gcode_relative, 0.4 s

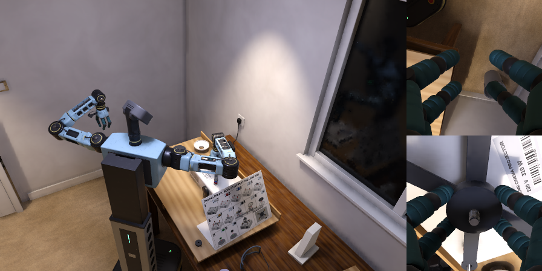R 361 -383 229, 0 0 -100, -31 95 0, 37, tips 19 -27 130, 19 27 130, -19 27 130, -19 -27 130. L 331 371 400, 0 0 -100, 49 87 0, 28, tips 19 22 131, 19 -22 131, -19 -21 131, -19 21 131. Base. Camera -1129 -682 1607, 77 20 -60, 27 -96 3

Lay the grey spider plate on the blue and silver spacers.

T1 G91 G1 X1.5 Y1.0 Z10.8 A-0.1 B-0.3 C0.3 S54.6
T1 M100 (thumb) -0.6 -18.2 1.3
T1 M100 (index) -1.0 23.5 3.4
T1 M100 (middle) -1.0 22.4 3.2
T1 M100 (ring) -1.0 -22.5 3.3
T2 G91 G1 X0.0 Y0.0 Z0.0 A0.0 B0.0 C0.0 S27.9
